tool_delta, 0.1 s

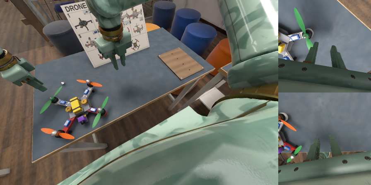R -84 286 302, -1 100 1, 77 0 64, 26. L -425 333 224, 0 100 -1, -76 1 65, 33. Base. Head -29 60. Camera 435, 0 87 50, 100 0 0

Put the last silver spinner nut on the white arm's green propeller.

R479540517500498484500 L467530511500499447500 B500500500 E501500
